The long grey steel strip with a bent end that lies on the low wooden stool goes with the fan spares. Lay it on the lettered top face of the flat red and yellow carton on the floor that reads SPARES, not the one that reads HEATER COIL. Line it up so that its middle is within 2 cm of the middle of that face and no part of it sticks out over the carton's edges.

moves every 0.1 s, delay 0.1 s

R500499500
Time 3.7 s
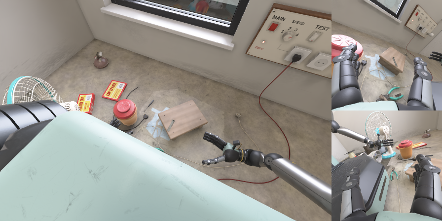C560 R550675294403507523524526594126t500425645i523574647m500574647r477574647e621602227 L437682326568507573570463439126t500576645i523426647m500426647r477426647e405615227

L500499500i500498499r500498499
Li500490495r500490495
Li500486493r500486493
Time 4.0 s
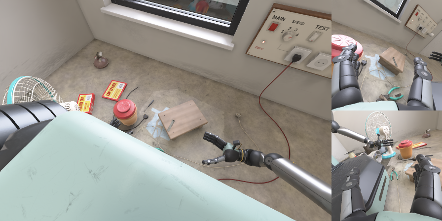C560 R550675294403507523524526594126t500425645i523574647m500574647r477574647e621602227 L437682326568507573570463439126t500576645i523425646m500426647r477425646e405615227

Li500480489r500480489
Li500485491r500485491
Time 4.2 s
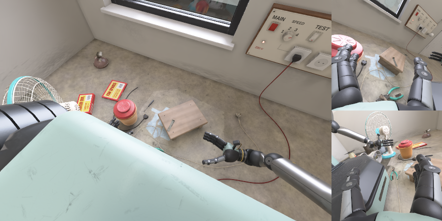C560 R550675294403507523524526594126t500425645i523574647m500574647r477574647e621602227 L437682326568507573570463439126t500576645i523412640m500426647r477412640e405615227

Li500487491r500487491
Li500491493r500491493
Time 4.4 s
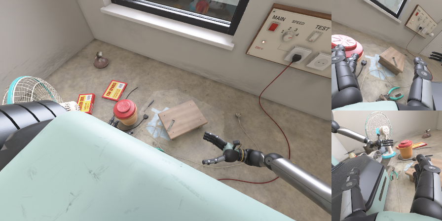C560 R550675294403507523524526594126t500425645i523574647m500574647r477574647e621602227 L437682326568507573570463439126t500576645i523405635m500426647r477405635e405615227

hold
hold
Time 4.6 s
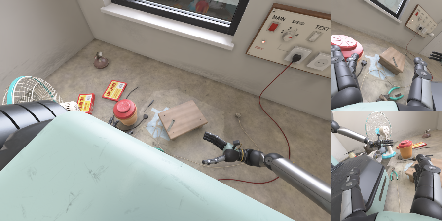C560 R550675294403507523524526594126t500425645i523574647m500574647r477574647e621602227 L437682326568507573570463439126t500576645i523399631m500426647r477399631e405615227

L505501501499500502500t500496500m500504500
L512503503497499505500t500493500m500508500
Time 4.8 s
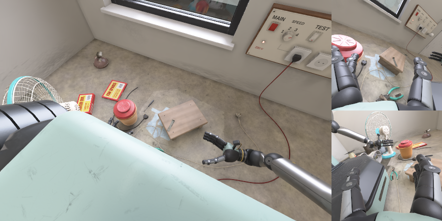C560 R550675295403507523524526594126t500425645i523574647m500574647r477574647e621602227 L437682326568508573570463439126t500576645i523398630m500426647r477398630e405615227

L521504505495499509500t500490500m500510500
L529506507493499512500t500489500m500510500
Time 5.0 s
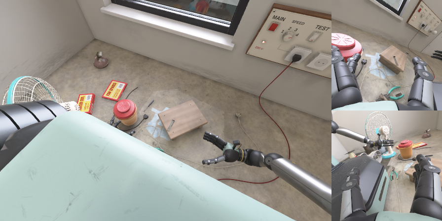C560 R550675294403507523524526594126t500425645i523574647m500574647r477574647e621602227 L441683327567513573572464441121t500571645i523398630m500432647r477398630e406615225

L534507509492498514500t500491500m500510500
L537508510491498516500t500492500m500511500
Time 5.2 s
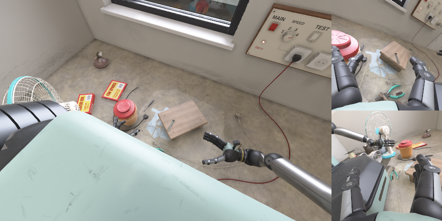C560 R550675295403507523524526594126t500425645i523574647m500574647r477574647e621602227 L448685329564524573576469443108t500564646i523398630m500438647r477398630e410615222

L537508510490498516500t500494500m500511500
L538508511490498516500t500494499m500511500
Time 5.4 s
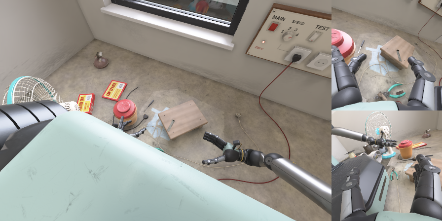C560 R550675295403507523524526594126t500425645i523574647m500574647r477574647e620602227 L458688332558539571581476447095t500559646i523398630m500447647r477398630e418617218

L538508511491498516500t500494499m500511500
L539509510491498517500t500493499m500511500
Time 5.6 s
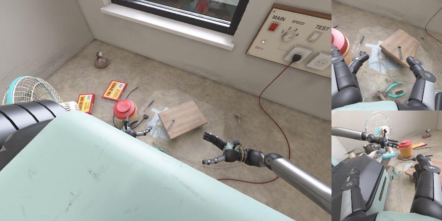C560 R550675295403507523524526594126t500425645i523574647m500574647r477574647e620602227 L466690334551551569585482450085t500556645i523398630m500453647r477398630e424619218

L538510510490498517500t500492500m500512500
L537510510490498516500t500491500m500512500
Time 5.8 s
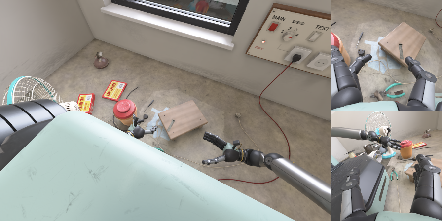C560 R550675294403507523524526594126t500425645i523574647m500574647r477574647e620602227 L473692336545559567587488452077t500553645i523398630m500458647r477398630e428620218

L538511511490498516500t500491500m500512500e533514515
L537513510490498516500t500491500m500512500e521515524
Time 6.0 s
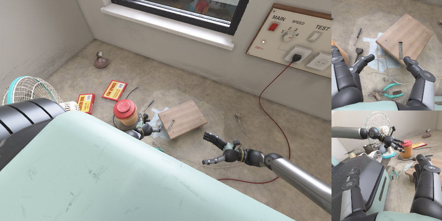C560 R550675294403507523524526594126t500425645i523574647m500574647r477574647e620602227 L483696339534571562589497454063t500547645i523398630m500467647r477398630e439625222

L539517510493499512500t500491500m500512500e512517531
L542522510496500506500t500491500m500512500e517516532
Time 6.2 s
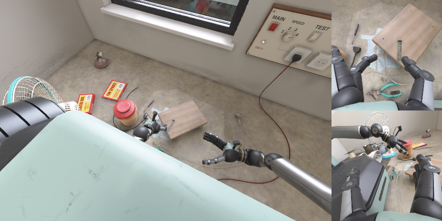C560 R550675294403507523524526594126t500425645i523574647m500574647r477574647e620602227 L491700341527577558589503455051t500542645i523398630m500474647r477398630e442629229

L539528510t500490500m500506500e524512528
L537531510500499501500t500489500m500505500e518511531
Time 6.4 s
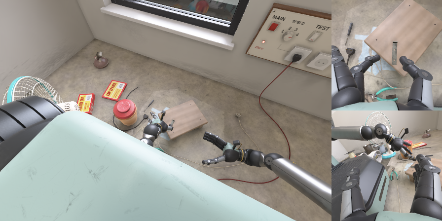C560 R550675294403507523524526594126t500425645i523574647m500574647r477574647e620602227 L498704343525578557589504455042t500539645i523398630m500479647r477398630e444630232

L527529508t500488500e508509530
L516523505t500488500e506506521
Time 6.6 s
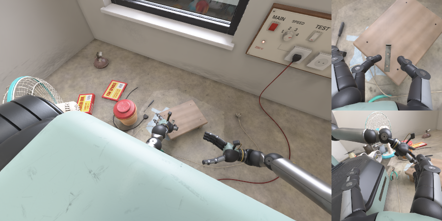C560 R550675294403507523524526594126t500425645i523574647m500574647r477574647e620602227 L505711345524579557589505456034t500533645i523398630m500481647r477398630e448633239

L508514502t500494500
L503505500t500494498i500501501m500510496r500501501
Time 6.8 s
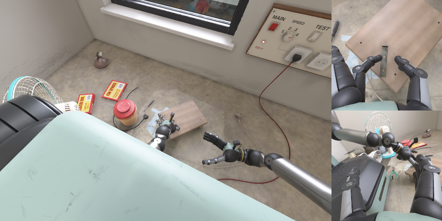C560 R550675294403507523524526594126t500425645i523574647m500574647r477574647e620602227 L508716345524579557590505456026t500525645i523398630m500482647r477398630e450634244

Lt500498500i500500499m500500499r500500499
Lt500495500m500498500
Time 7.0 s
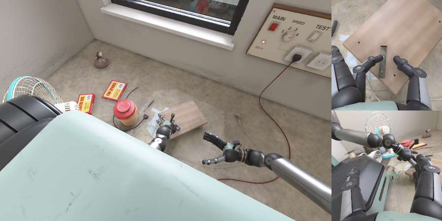C560 R549675294403507523524526594126t500425645i523574647m500574647r477574647e620602227 L508717345524579557590505456020t500524645i523398630m500486645r477398630e450634244

Lt500496499i500500499m500504499r500500499
L498500500t500499500i500497498m500500501r500497498
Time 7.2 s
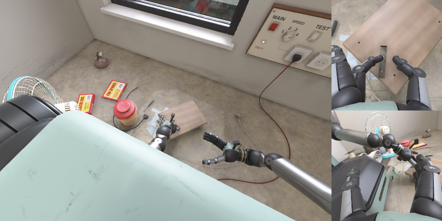C560 R550675294403507523524526594126t500425645i523574647m500574647r477574647e620602227 L508717345524579557590505456019t500521645i523401633m500485646r477401633e450634244

L496500500t500497500
L495501499500501500500t500497500m500502500
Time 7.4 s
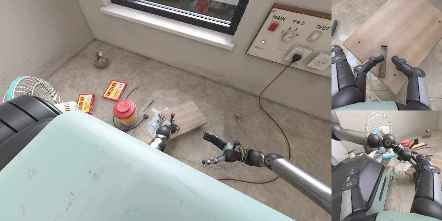C560 R550675294403507523524526594126t500425645i523574647m500574647r477574647e620602227 L508717345524579557590505456017t500521644i523400632m500486646r477400632e450634244

L495501499t500490497i500501501m500514495r500501501
L495501499t500499500i500499499m500499500r500499499
